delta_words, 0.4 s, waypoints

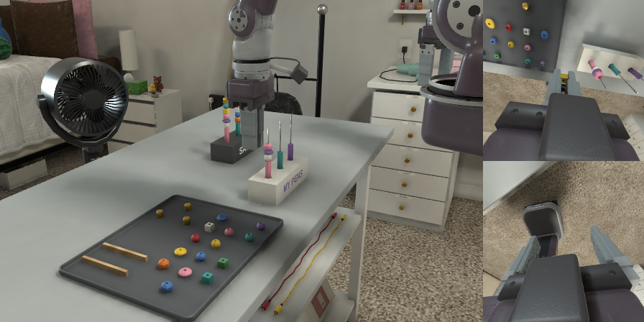R 460 208 1103, 0 100 0, 72 0 69, 94. L 17 273 833, 0 100 0, 47 0 88, 13. Base. Camera 1206, -1 35 94, 100 1 0

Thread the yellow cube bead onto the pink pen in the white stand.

R right 0 L right 25 up 36 away 57 tipaway 0 close 2 B500500500
